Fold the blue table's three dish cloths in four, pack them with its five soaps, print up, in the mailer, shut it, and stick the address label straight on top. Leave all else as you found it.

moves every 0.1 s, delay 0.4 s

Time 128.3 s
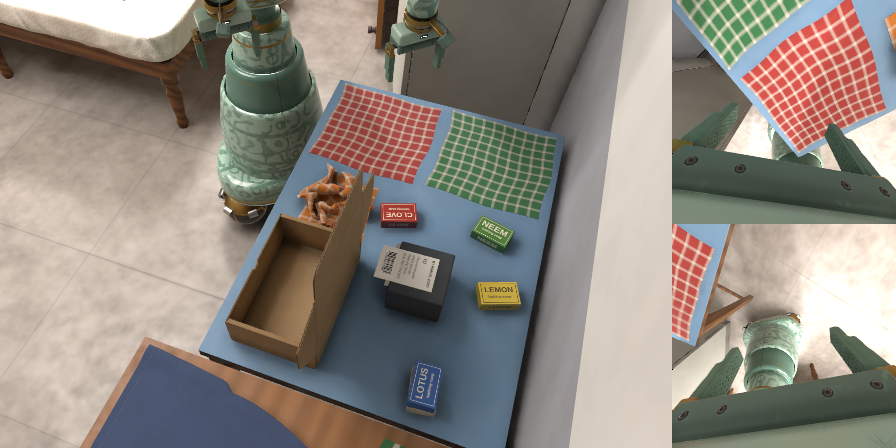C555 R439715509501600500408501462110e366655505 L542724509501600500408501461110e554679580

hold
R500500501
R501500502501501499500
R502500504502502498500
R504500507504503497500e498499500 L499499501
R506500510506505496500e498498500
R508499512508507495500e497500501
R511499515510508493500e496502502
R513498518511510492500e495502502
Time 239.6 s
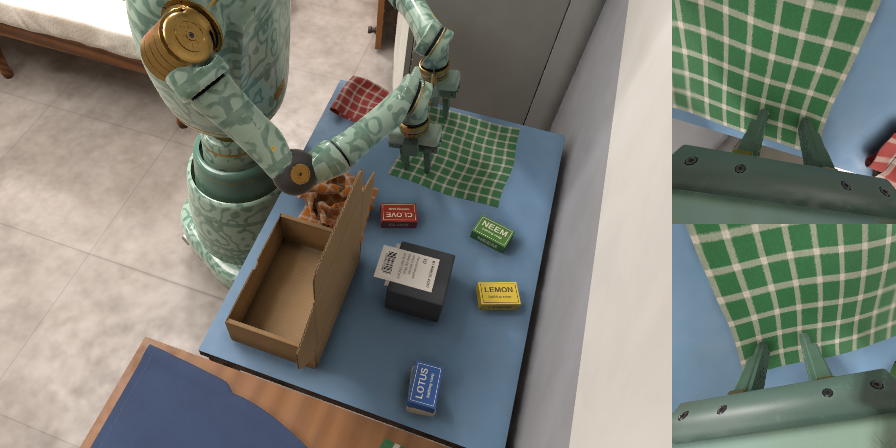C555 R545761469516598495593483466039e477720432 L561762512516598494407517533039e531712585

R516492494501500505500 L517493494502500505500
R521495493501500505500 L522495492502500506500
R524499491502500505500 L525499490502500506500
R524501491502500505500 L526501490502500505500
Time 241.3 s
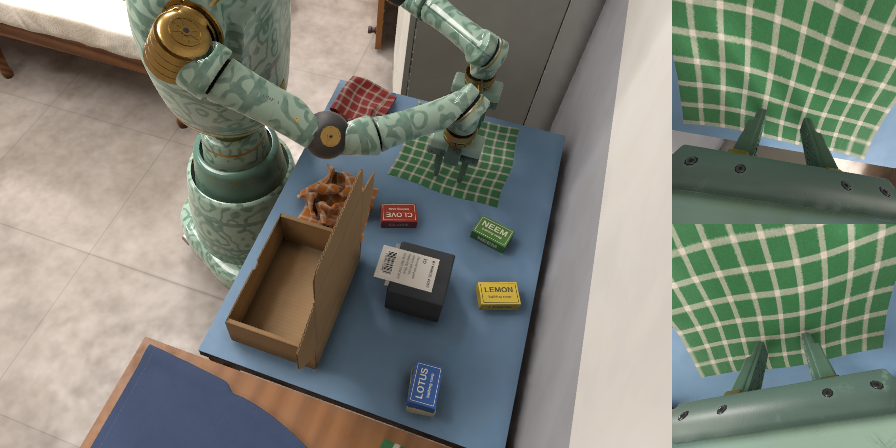C555 R563760463500600500594500465044e493706444 L579761505500600500406500534044e536704563

R499502500 L500502500
R499502500 L499502500
R500503500 L499503500
R500503501 L499503500
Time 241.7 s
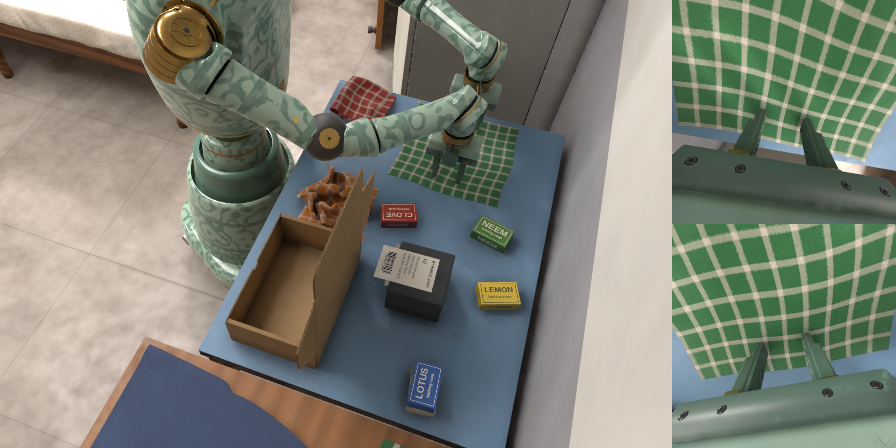C555 R562761463500600500594500465044e492707444 L579762506500600500406500534044e536704563

L499504500
R499503500
L499503500
hold
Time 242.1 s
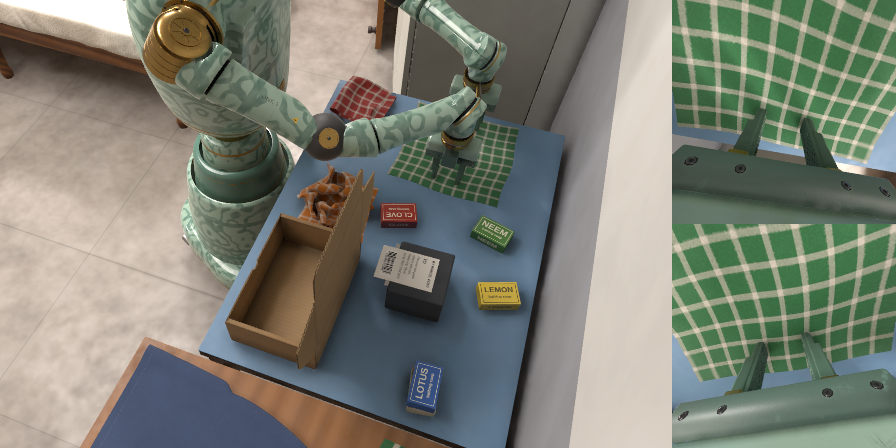C555 R562762463500600500594500465044e492707444 L579763505500600500406500534044e535705563

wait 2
R500503500500500501493 L499503500500500501493
hold
L500502500
R499503501500500500493 L500502501500500501493
L499503501
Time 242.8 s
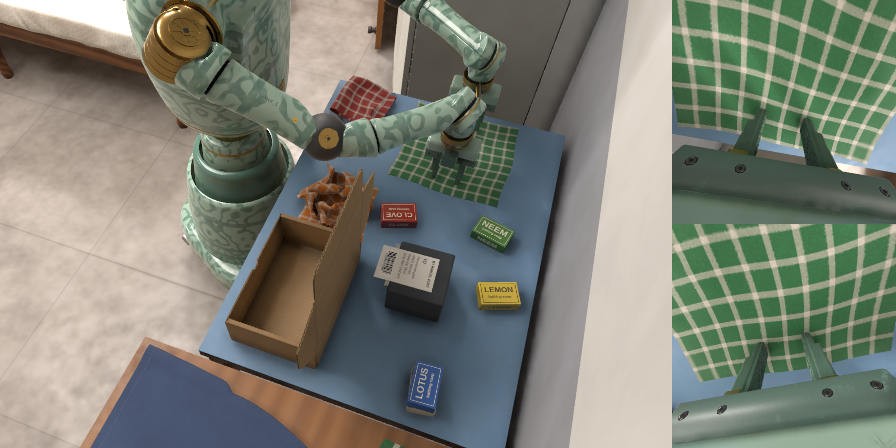C555 R562762463500600500594500465044e492707444 L579763505500600500406500534044e535705563

R499502500500500501493 L499503501500500500493
hold
R499503500500500500493 L499503501500500501493
hold
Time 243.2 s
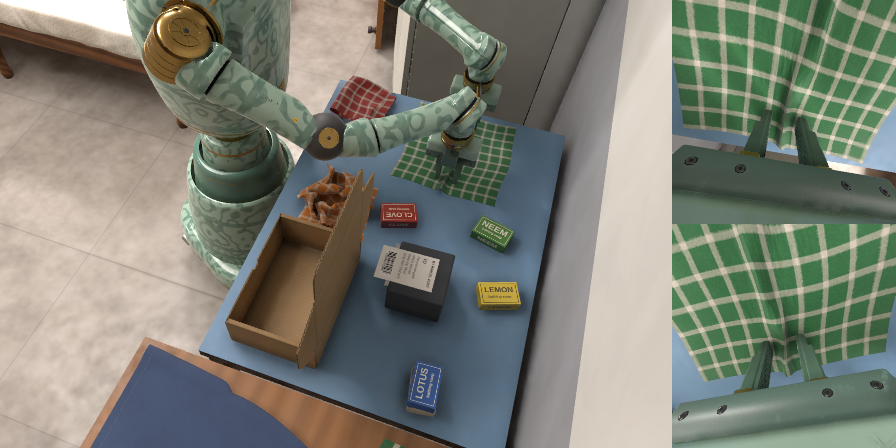C555 R562762463500600499594499465030e492707444 L579763505500600500406500534030e535705563

R499502500500500501493 L500503501501500500493
hold
R500503500500500500496 L499502501500500501496
hold
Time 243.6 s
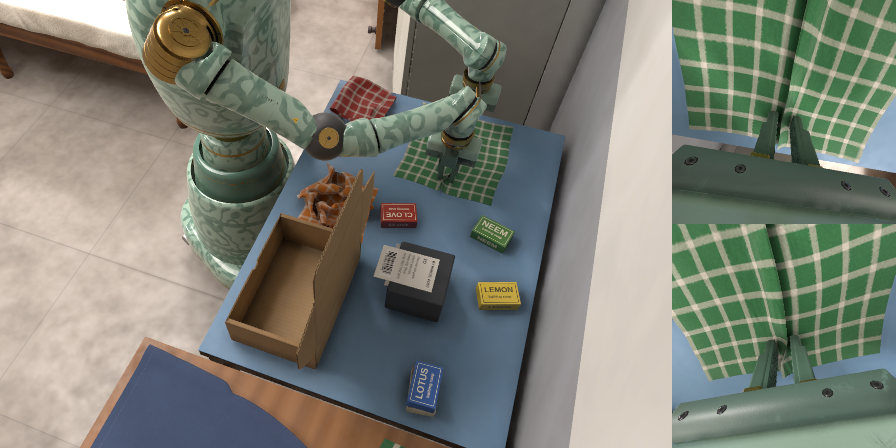C555 R562762463500600500594499465017e492707444 L579763505500600499406500534017e535705563

R499503500500500500497 L500503500500500500497
hold
hold
hold
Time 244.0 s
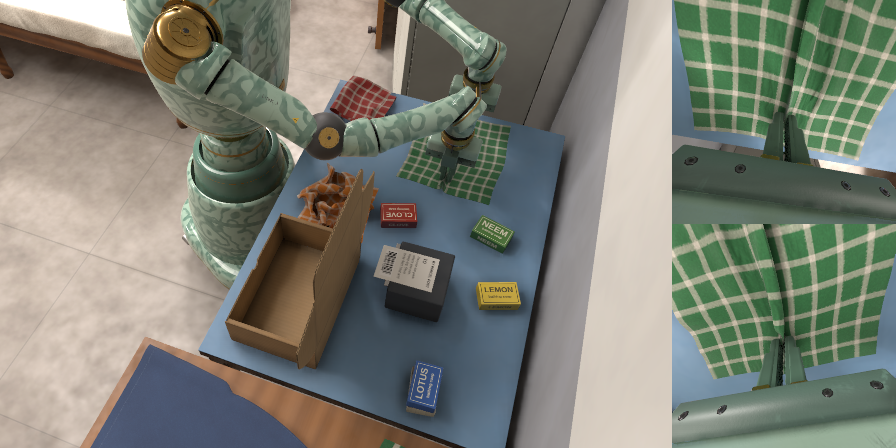C555 R562762463500600500594500465005e492707444 L579763505500600500406500534004e535705563

hold
R499503500500500501504 L500502501500500501504
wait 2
L500503500
hold
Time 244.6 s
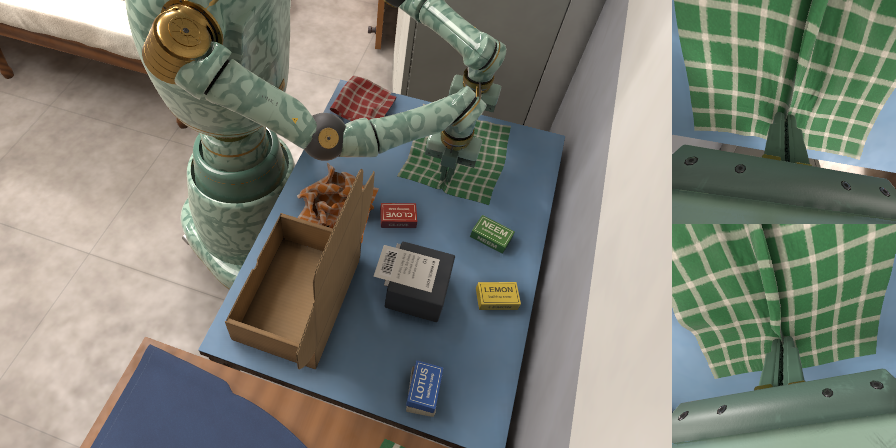C555 R562762463500600500594499465002e492707444 L579763505500600500406500534002e535705563

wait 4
L500502501
hold
L500503500
hold
hold
R499499500500500500500 L500499501500500499500
R500494500500500499500 L500494501500500498500
R500485500499500497500 L499486501500500497500
R500478500499500496500 L498478501499500496500
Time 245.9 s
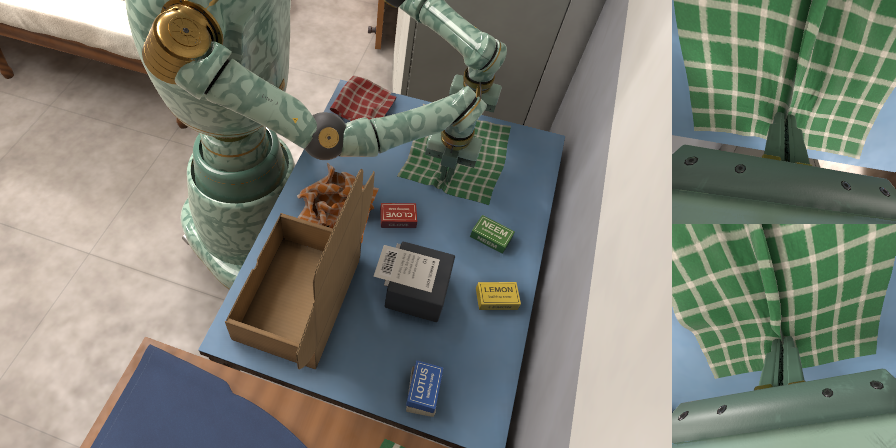C555 R562762463500600500594500465002e492707444 L579763505500600500406500534002e535705563

R500476500499500497500 L498475501499500496500
R500477500499500497500 L499477501499500497500
R500482499499500497500 L499483500499500498500
R500488500499500498500 L499489500499500498500
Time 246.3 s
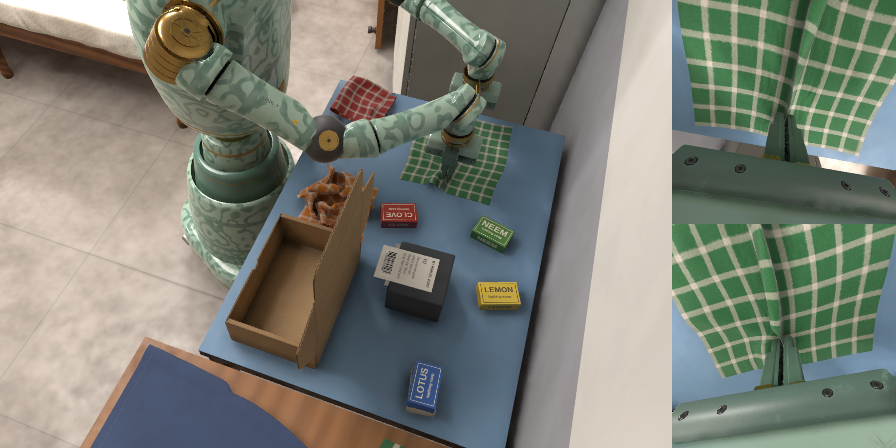C555 R562758463503600499594497465002e491708441 L579759506503600499406503534002e536704567

R500494500 L499494500
hold
hold
hold
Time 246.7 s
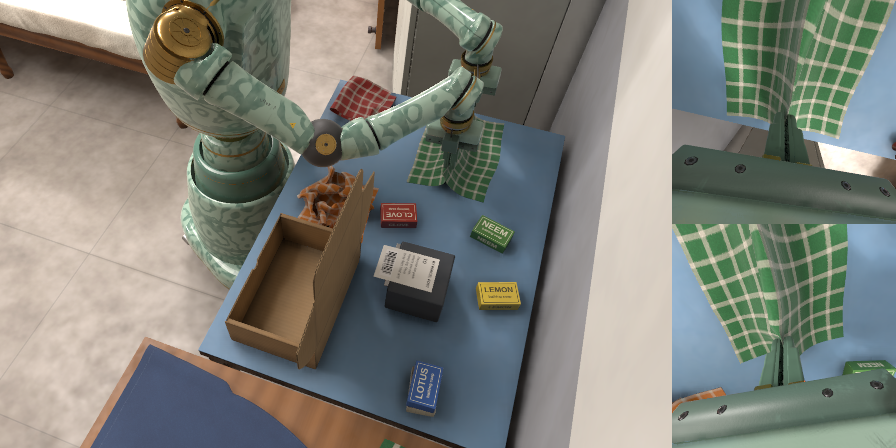C555 R562750463507600498594492466002e491706439 L578751506507600498406508534002e538702569

R499495501 L500496500
R499487501e499486500 L500488500e499486500
R500479500e498474501 L499479500e497475499
R499473500e497470503 L498472500e496472499
R499475500e497474504 L498475501e495475498
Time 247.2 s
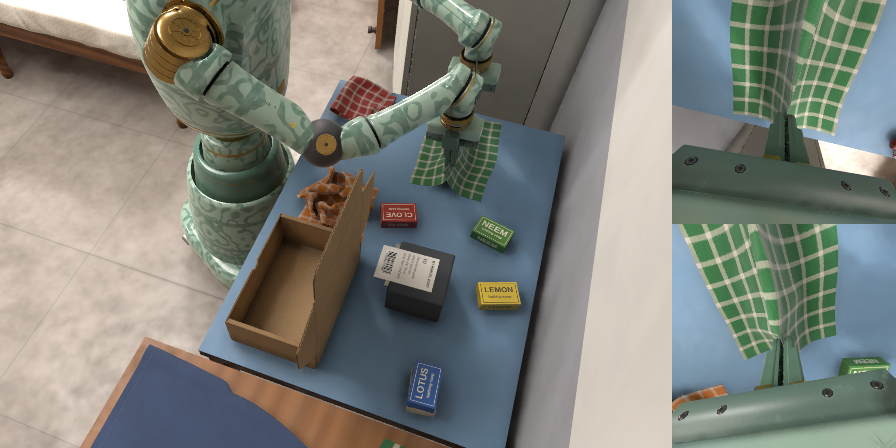C555 R562748463508600497593491466002e491706439 L578749506509600497406509534002e538701570

R500480500e497476505 L500480501e495478498
R500483500e497478506 L500483500e494480497
R499483500e496479507 L500484500e494481496
R499488500e496481508 L499488500e493483495
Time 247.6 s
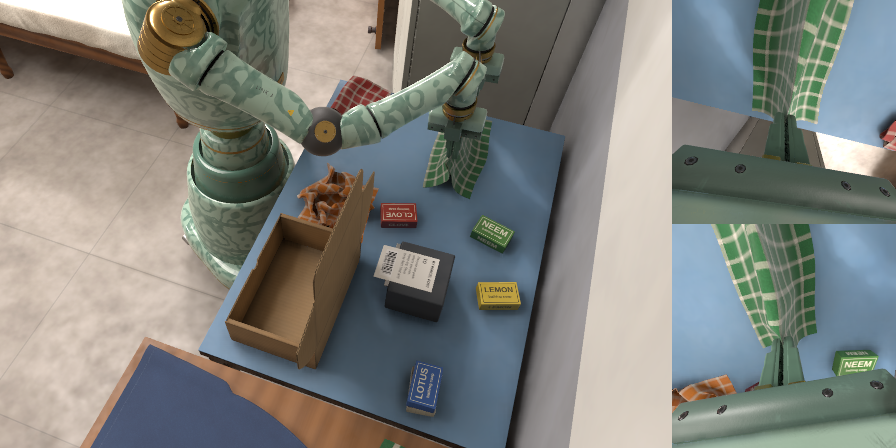C555 R562740463508600497593491466002e491697439 L578741506509600497406509534002e537693569

R499497500e497491506 L499496500
Re499500502 L500501500
hold
hold
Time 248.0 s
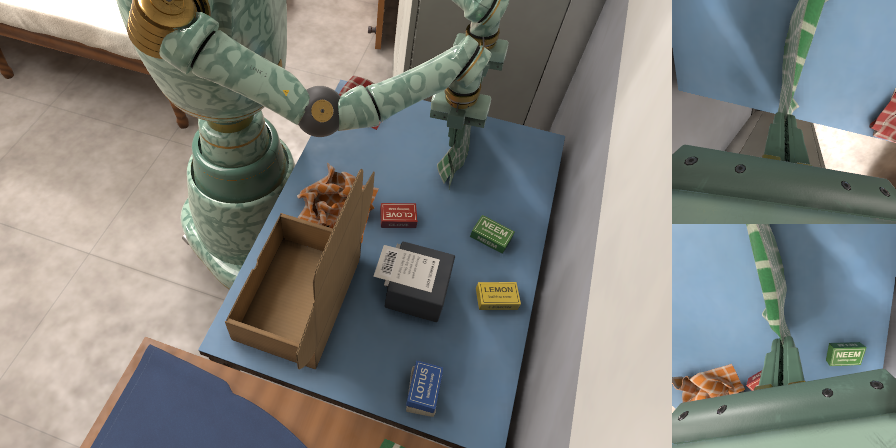C555 R562731463508600497594492466002e490687442 L579733506508600497406509534002e535683568

hold
hold
hold
hold
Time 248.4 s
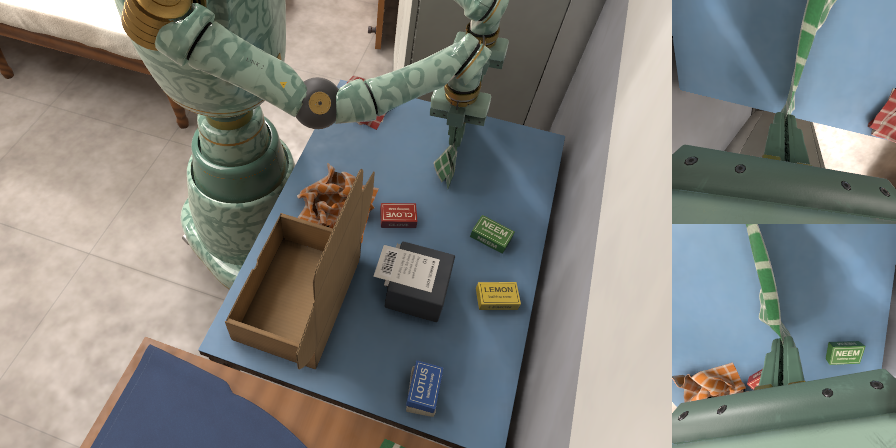C555 R562731463508600497594492466002e489685443 L579732506508600497406509534002e533681567

hold
hold
hold
hold
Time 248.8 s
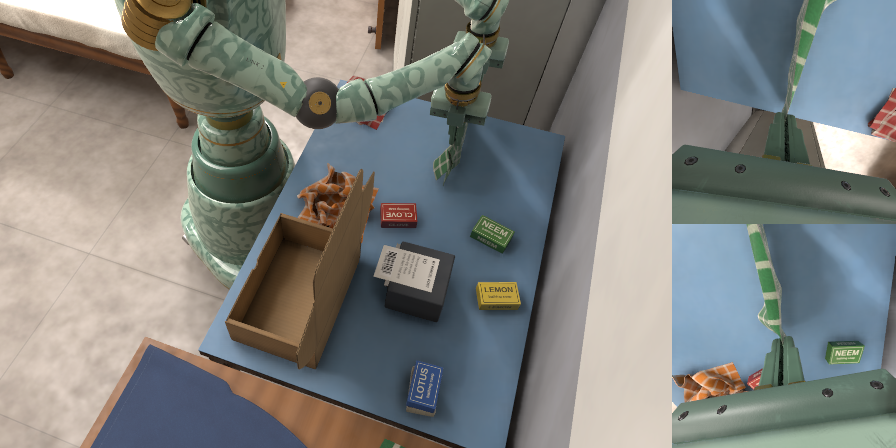C555 R562731463508600497593491466002e489685443 L578732506509600497406509534002e533681567

hold
hold
hold
hold
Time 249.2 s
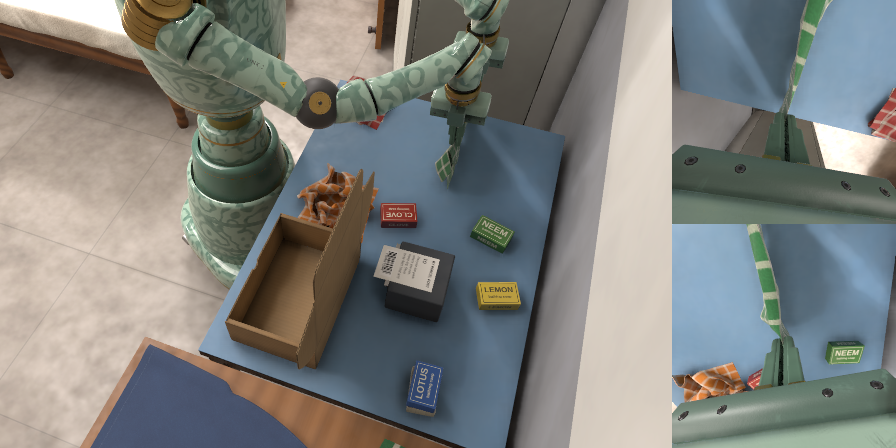C555 R562731463508600497593491466002e489685443 L578732506509600497406509534002e533681567

hold
hold
hold
hold
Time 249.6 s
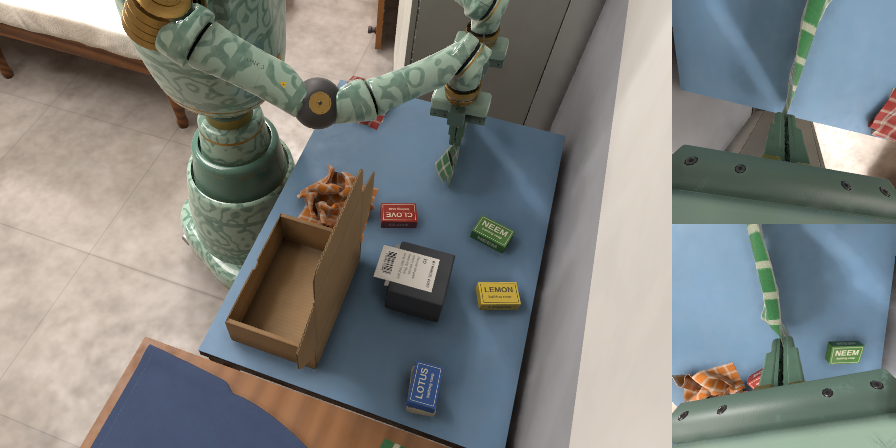C555 R562731463508600497593491466002e489685443 L578732506509600497406509534002e533681567

hold
hold
hold
hold
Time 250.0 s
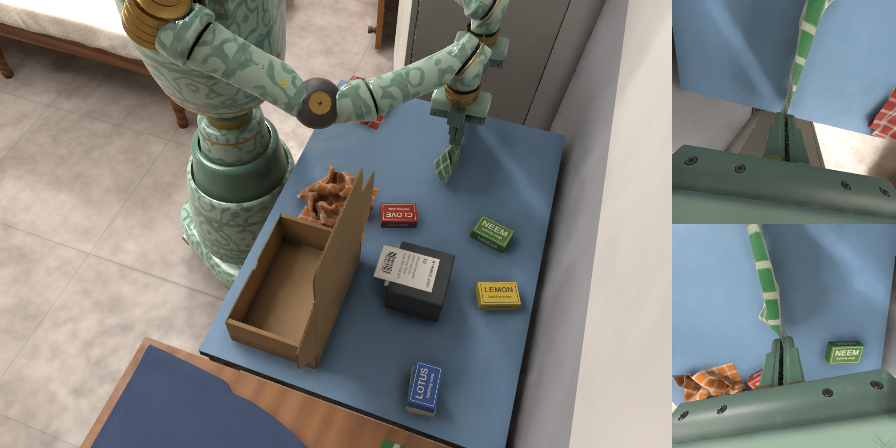C555 R562731463508600497593491466002e489685443 L578732506509600497406509534002e533681567

hold
hold
R498501501 L497500501
R495502502500500499500 L494502502500500499500
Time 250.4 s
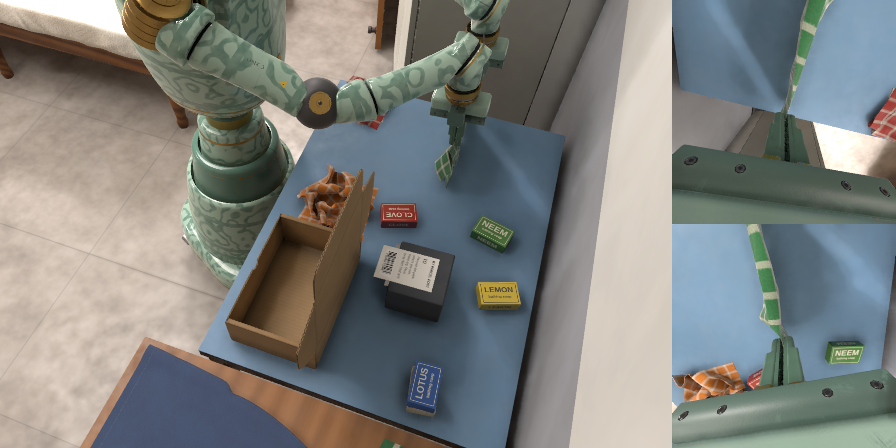C555 R562731463508600497593491466002e489685443 L578732506509600497406509534002e533681567

R491505503499500497500 L491505504499500498500
R488508504499500497500 L487507505498500497500
R487509505499500496500 L485508506498500496500
R486509505498500495500 L485509506498500495500
R486509505498500494500 L485509505498500495500
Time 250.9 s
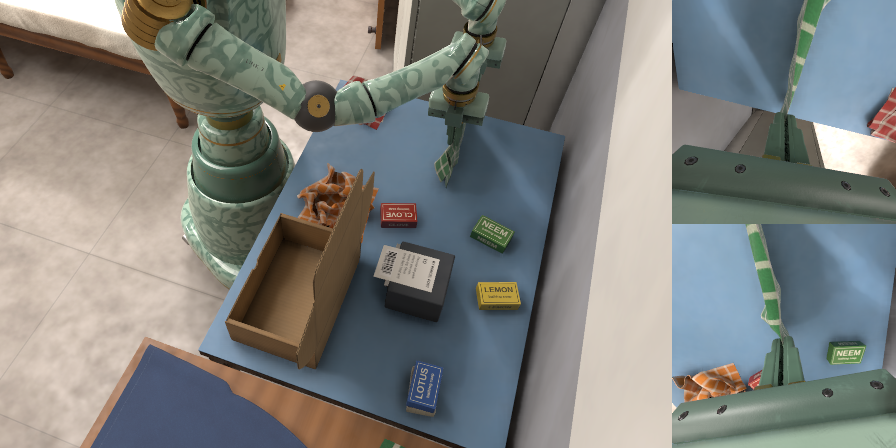C555 R561731464509600497593490466002e488686443 L577733506510599497406510534002e533682569

R486510505498500494500 L486509505498500494500
R486510505497500493500 L486510506498500493500
R486509505497500493500 L486510506497500493500
R486509505497500493500 L486509505497500493500
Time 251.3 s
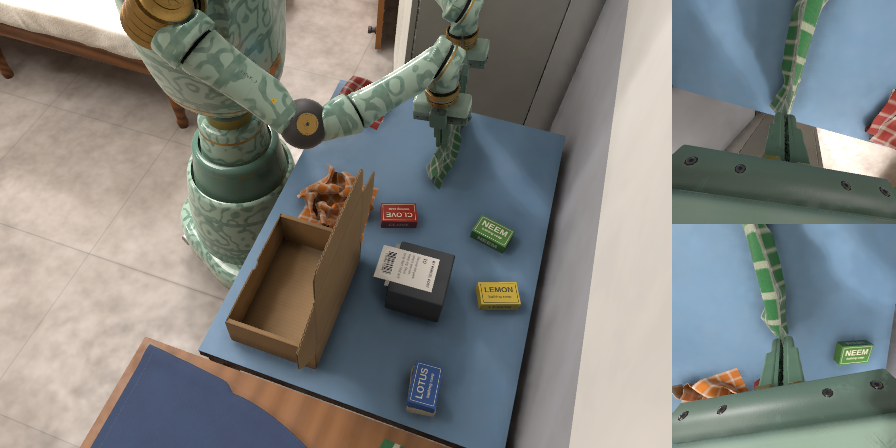C555 R554736466518598494592481466002e481695437 L570737509517598494408519534002e531688578

R486509506498500493500 L486509505498500493500
R485510505498499493500 L486510505498500493500
R486510505497499493500 L486510505497500493500
R486510505497500493500 L486509505497500493500
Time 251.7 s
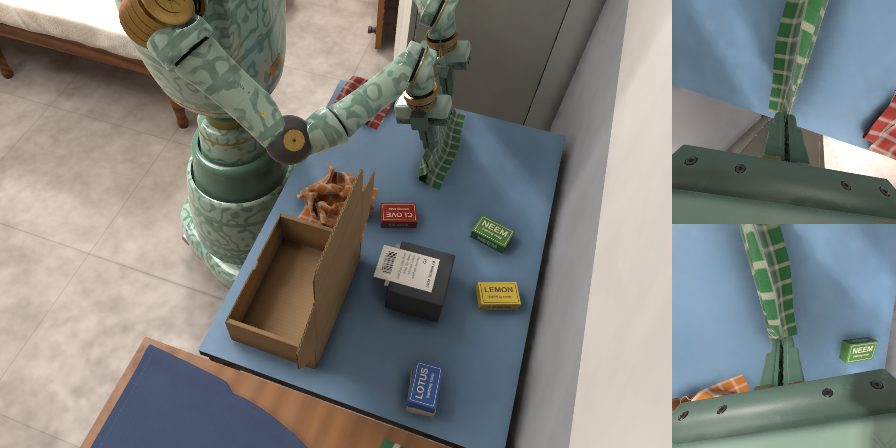C555 R549740468527596490590472467002e475700435 L565741511527596490410528533002e529692584

R487510506497500493500 L486510505497500493500
R487511505497500493500 L487511505498500493500
R487511504497500493500 L487511505498500492500
R487510504497500492500 L487511505497500492500
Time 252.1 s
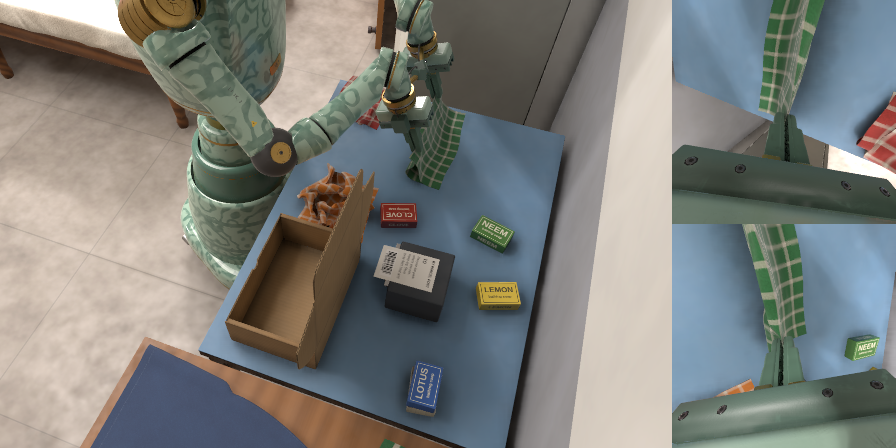C555 R543744470537592487586461468002e468705432 L559745513537592486414539531002e525696591

R487511505497500492500 L487511505497500492500
R487511505497500492500 L488511505497500492500
R488511504497500493500 L488511504497500493500
R488511504498500494500 L488511504498500493500
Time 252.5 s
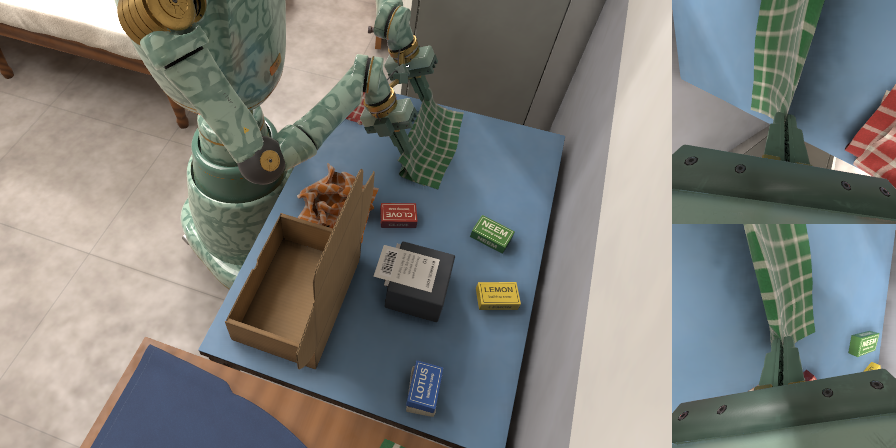C555 R537750472548586482581449470002e460710430 L552751515548586482419551529002e518702597

R489511504498500494500 L489511504498500494500
R492508503 L492508503498500496500
R495505502499500498500 L495505502499500498500
R497503501 L497503501
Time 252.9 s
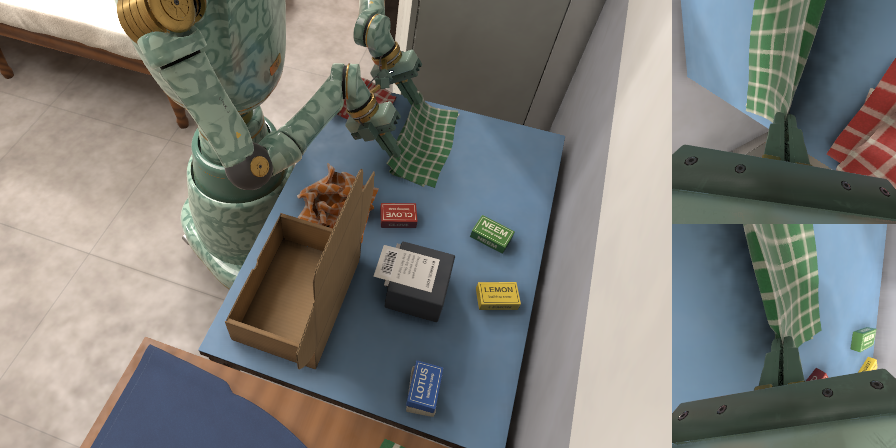C555 R532754474556580479575440472002e456713430 L548755517556580479425560527002e514705600

hold
hold
hold
hold
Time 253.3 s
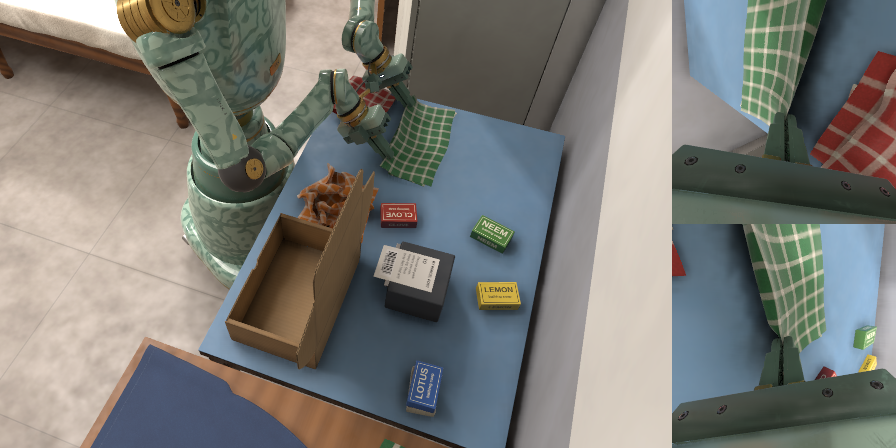C555 R529757476560577478572436473002e452715430 L545758518560577478428564526002e511707602

hold
R501499499
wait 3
R499500500500500499516 L500499500500500500516
hold
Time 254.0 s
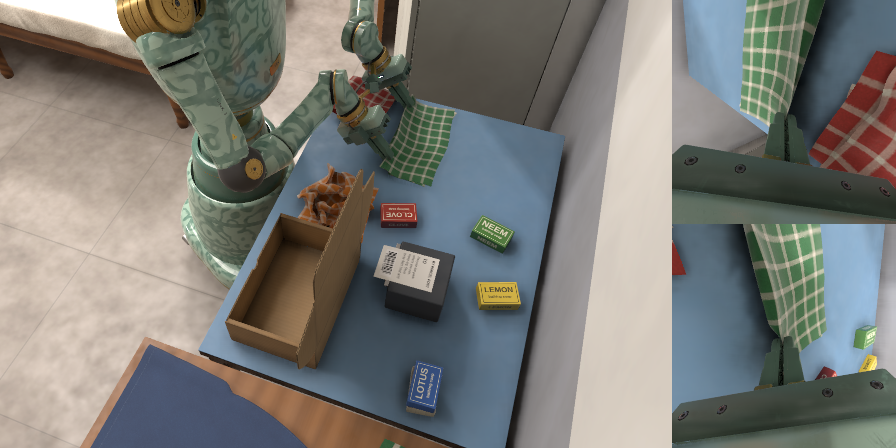C555 R529757475560577478572436473002e452715430 L545759518560577478428564526002e511707602

hold
hold
hold
hold
hold
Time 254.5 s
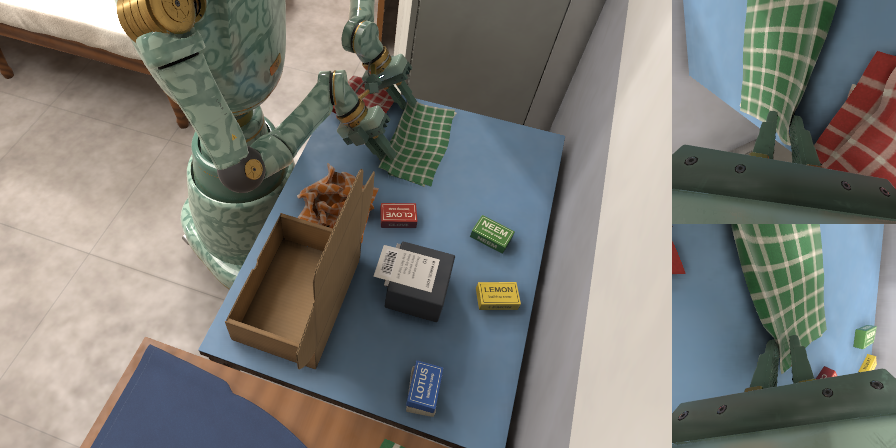C555 R529758475561576478572435473018e452715430 L545758518560577478428564526018e511707602

R498497501 L498498501
R496495502 L496496502
R493493503 L493493503
R491491503 L491491503
R489489504 L489489503
R488489503500500501500 L490489503500499500500
R487488499501500503500 L493490502499496503500
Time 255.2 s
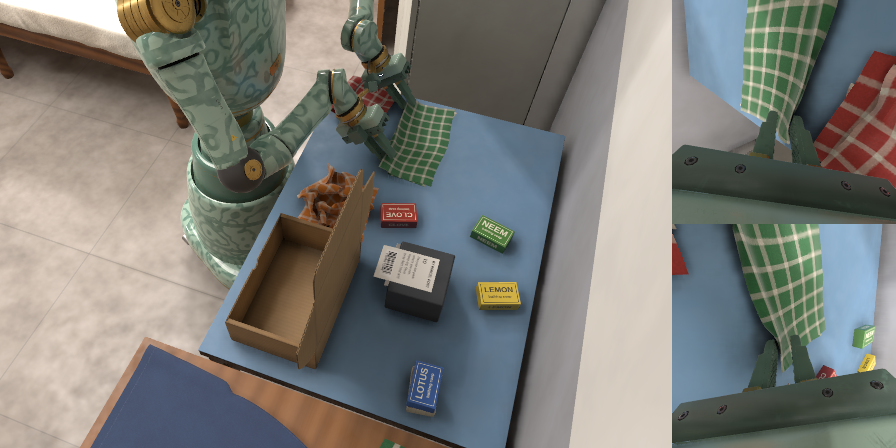C555 R528756476561576478572435473018e451715430 L544758519560577478428564526018e511707603

R487488494502500505500 L496491499499493505500
R486489490502500506500 L499492496498491508500
R485488487502500507500e494497489 L501492494497489510500
R484488487503500508500 L502492495497488510500
